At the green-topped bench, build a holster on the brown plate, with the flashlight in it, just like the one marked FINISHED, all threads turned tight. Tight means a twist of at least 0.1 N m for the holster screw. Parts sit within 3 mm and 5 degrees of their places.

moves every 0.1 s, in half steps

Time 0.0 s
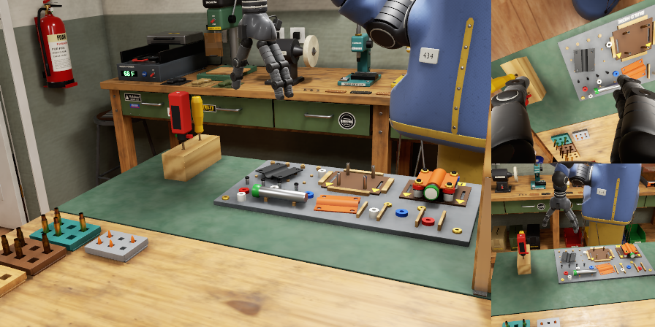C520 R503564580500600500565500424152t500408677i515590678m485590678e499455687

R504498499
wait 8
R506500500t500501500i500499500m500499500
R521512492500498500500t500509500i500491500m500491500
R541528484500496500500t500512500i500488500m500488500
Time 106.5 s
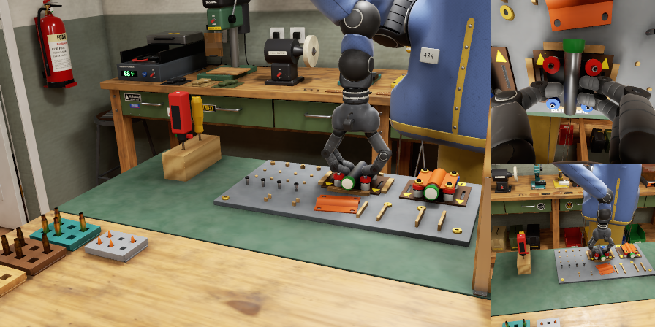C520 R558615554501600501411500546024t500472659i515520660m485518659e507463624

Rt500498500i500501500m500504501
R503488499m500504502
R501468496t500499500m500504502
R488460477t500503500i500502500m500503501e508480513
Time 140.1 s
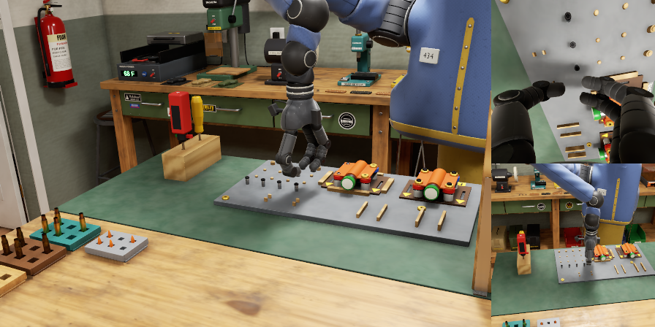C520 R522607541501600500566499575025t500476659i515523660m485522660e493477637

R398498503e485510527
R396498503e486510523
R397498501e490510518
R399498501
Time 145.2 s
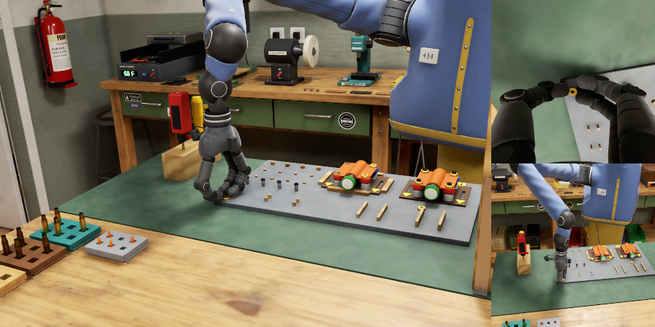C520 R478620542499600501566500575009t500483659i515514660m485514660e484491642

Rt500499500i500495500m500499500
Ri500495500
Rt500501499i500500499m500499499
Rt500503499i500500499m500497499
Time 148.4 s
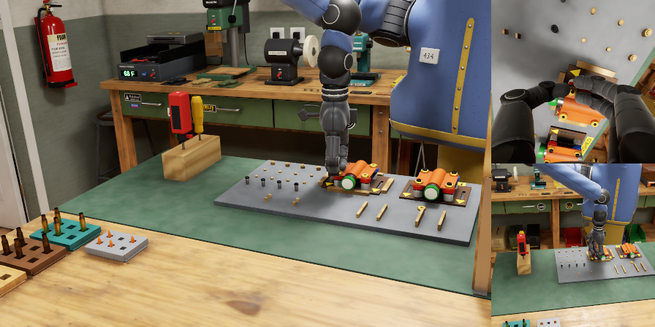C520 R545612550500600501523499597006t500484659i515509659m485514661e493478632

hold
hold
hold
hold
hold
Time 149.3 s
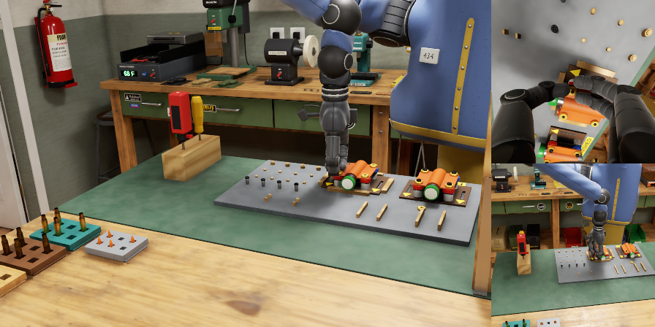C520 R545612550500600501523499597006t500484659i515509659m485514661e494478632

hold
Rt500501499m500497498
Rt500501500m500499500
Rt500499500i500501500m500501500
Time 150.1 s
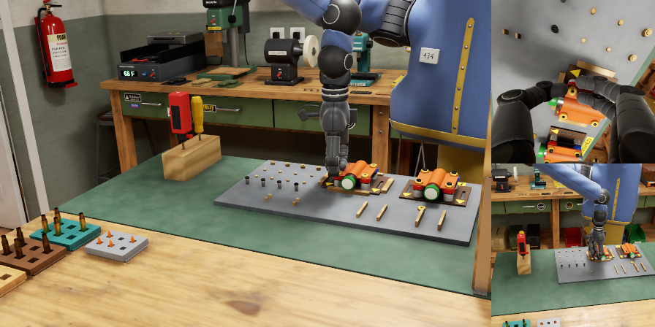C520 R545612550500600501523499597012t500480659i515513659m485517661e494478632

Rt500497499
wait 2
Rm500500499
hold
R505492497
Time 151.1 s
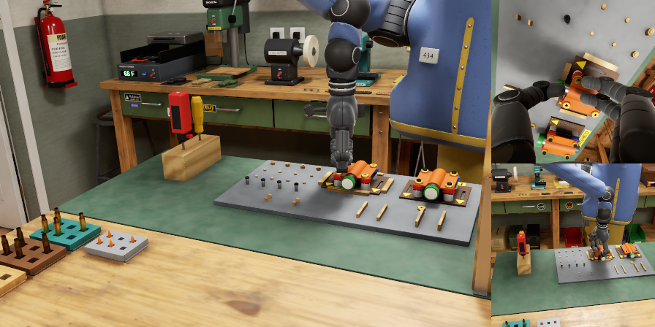C520 R551608545500600502510498599024t500476658i515522660m485523660e498475625

R574498431508436501500e566482399
R571498436508432502500
R566496443508430502500
R566498445507430504500
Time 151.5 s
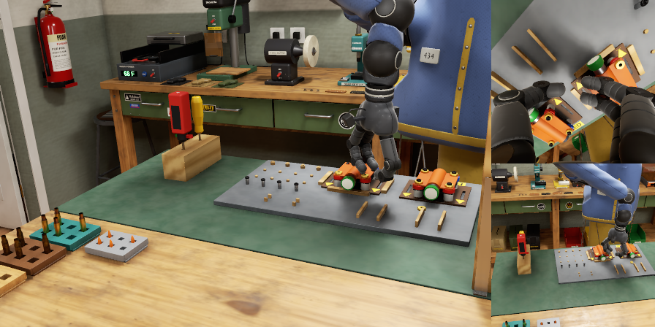C520 R566608531496600509460491591024t500476658i515522660m485523660e515470604

R567498442507430504500
R569498440506434506500e599478420
R568500440505440506500e598480428
R561504448503450505500
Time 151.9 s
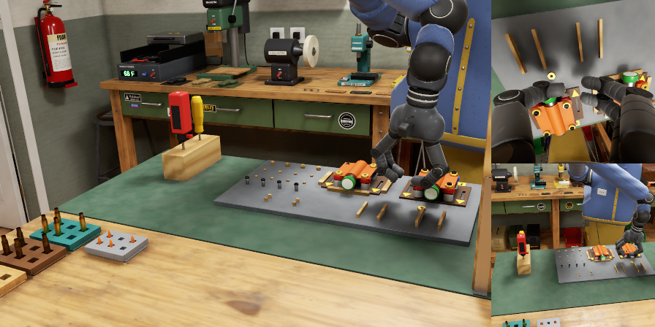C520 R580608517488599510421484559024t500476658i515522660m485523660e537465586

R543512463501466504500
R525516481499482502500
R511508493
hold
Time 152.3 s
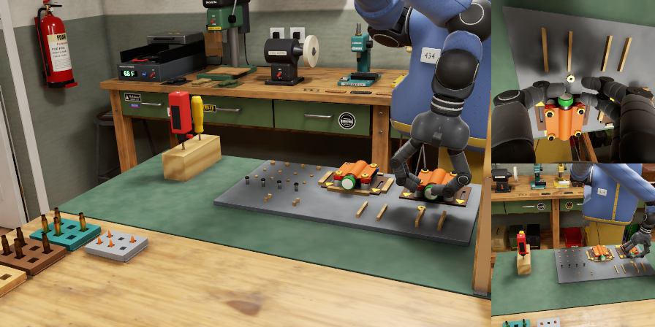C520 R586611512484598509413482545024t500476658i515522660m485523660e545466579

R503498503500500500500
R503498503
hold
Rt500493500i500507500m500506500
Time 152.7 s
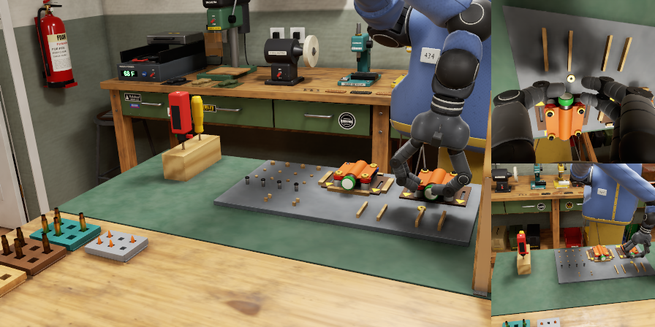C520 R586610512484598509412482545024t500476658i515522660m485523660e545466579

Rt500489500i500512500m500511500
hold
Rt500494501i500506500
hold
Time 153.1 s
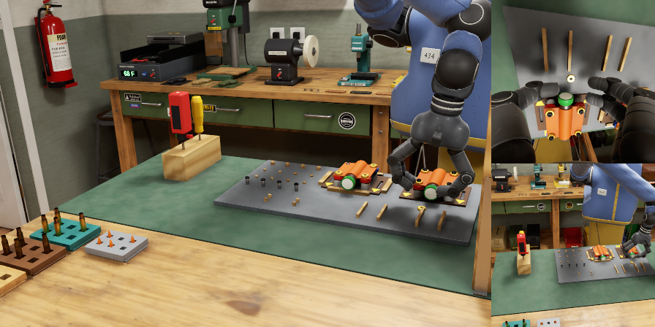C520 R586610512484598509412482545045t500465658i515533660m485533660e545466579

Rt500499500
R497502501
R487510508
R482520511498500499500
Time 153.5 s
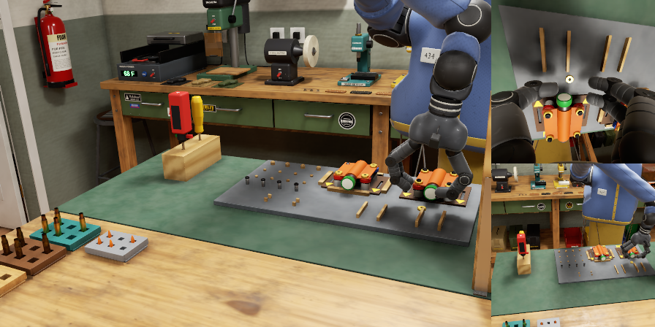C520 R585611512484598509412482545047t500464659i515533660m485534660e544466579

R487528508
R494530506
R501526503
R504516501
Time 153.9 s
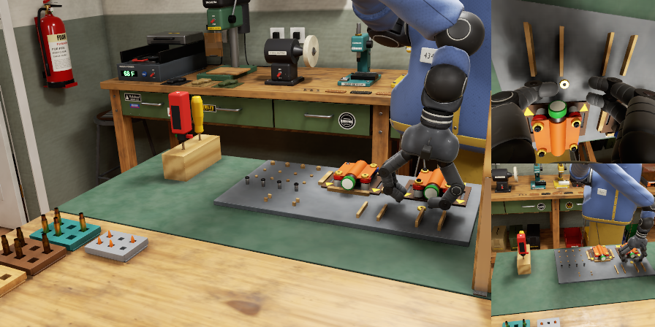C520 R583618514485599508412483545047t500464659i515533660m485534660e541470578

R502506501
hold
hold
R494498505
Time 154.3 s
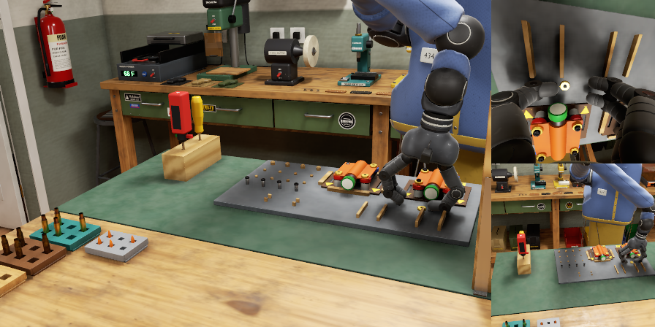C520 R583619514485598508412483545047t500464659i515533660m485534660e541471578

R487498508
R484498510
R487496508
R495494503
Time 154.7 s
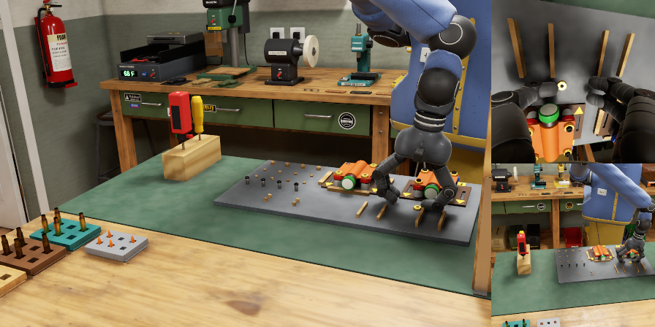C520 R579619516485599508412483545047t500464659i515533660m485534660e538471580

R503488499
R503472499499500497500
R499460502497500491500
R491462508492500481500
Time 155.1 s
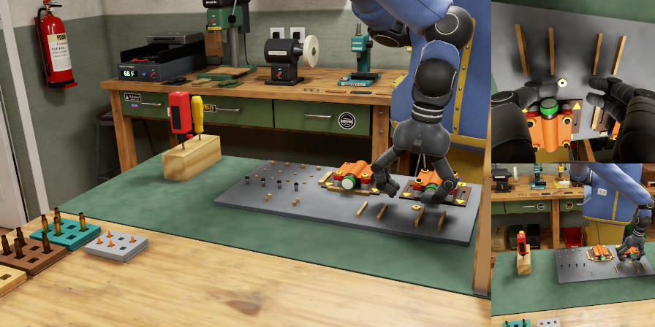C520 R579614515488599507412486545047t500464659i515533660m485534660e536468584

R481474513487500475500
R484486510491502482500e434510555
Re479504519
R507498498500500500500
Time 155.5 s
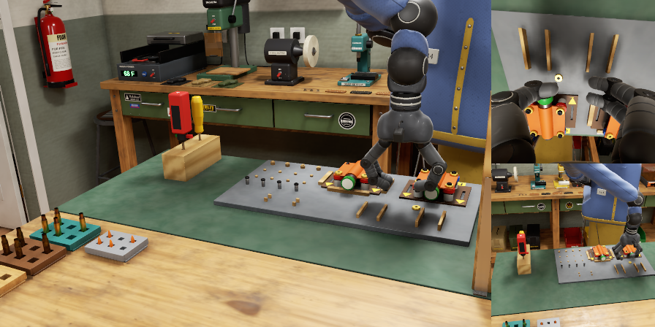C520 R576611517500600500411500546047t500464659i515533660m485534660e523469595

hold
R504496499t500503500i500496500m500496500
R518496497500504500500t500511500i500489500m500489500
R534498492500508500500
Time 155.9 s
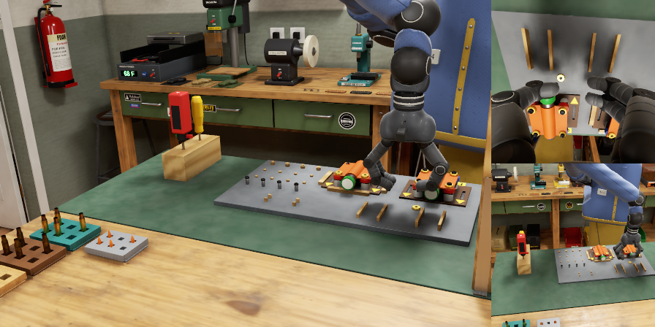C520 R578610517500600500412500547040t500468659i515530660m485530660e524469594

R539504489500508500500t500505500i500495500m500495500
R534508492500508500500t500502500i500497500m500497500
R520504496
R509500499t500502500
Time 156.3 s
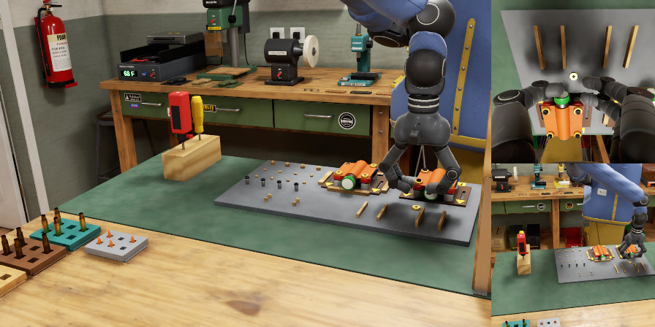C520 R584612515500600501415500552026t500474659i515523660m485523660e527471590

Rt500500499i500498499m500498499
Rt500501500i500500499m500499500
R502500501
R502512501i500501500
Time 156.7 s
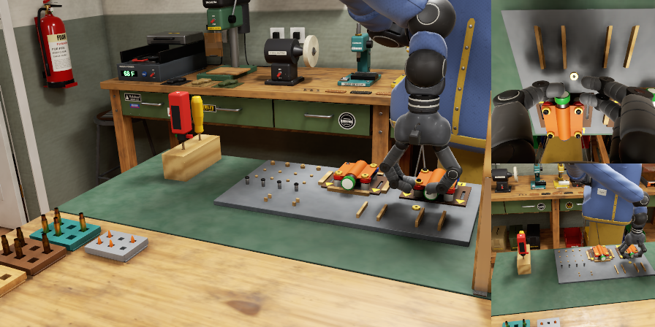C520 R584612515500600500414500552024t500475659i515522659m485522660e527471590

R501524503
R502530501
R502530501
R502524501
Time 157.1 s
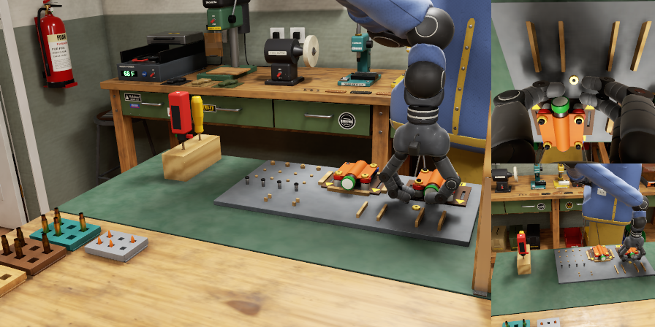C520 R584618515500600501414500552024t500476659i515523660m485522660e526475588

R502516501
R502508501
hold
hold
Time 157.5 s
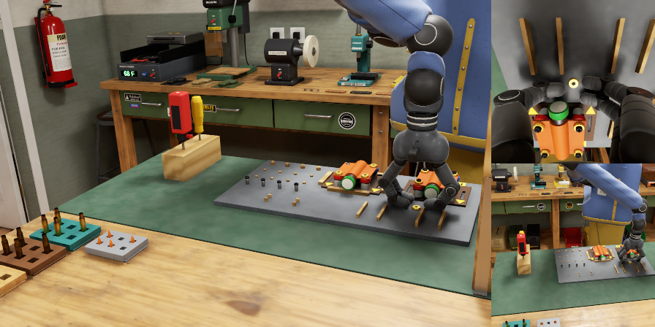C520 R584621515500600500414500552024t500476659i515523660m485522660e525477587

hold
Rt500505500i500496501m500495501
Rm500495501
Rt500505500i500495500m500495500
Rt500503500i500495500m500494500
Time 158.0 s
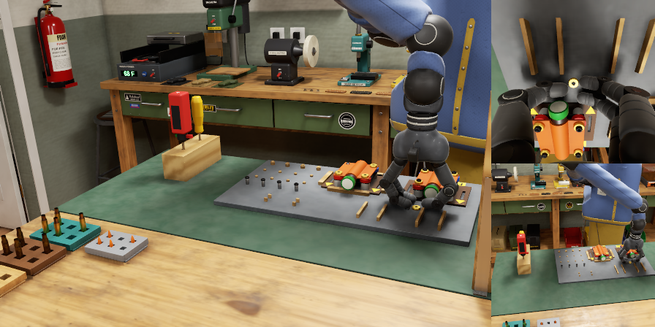C520 R584621515500600500414500552015t500481659i515518660m485517661e525477587

Rt500503500i500495500m500494500
Rt500503500i500495500m500494500
Rt500504500i500495500m500494500
Rt500504500i500495500m500494500
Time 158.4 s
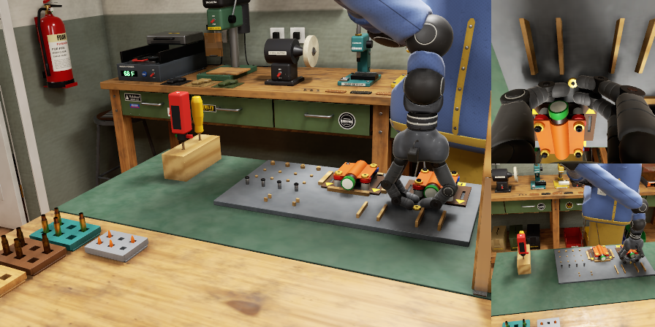C520 R584621515500600500414500552006t500484659i515514661m485510661e525477587

Rt500500499i500499499m500499499
Rt500501498i500497498m500500499
R502490501m500501499
R504472499t500504498i500496498m500498499e504482508
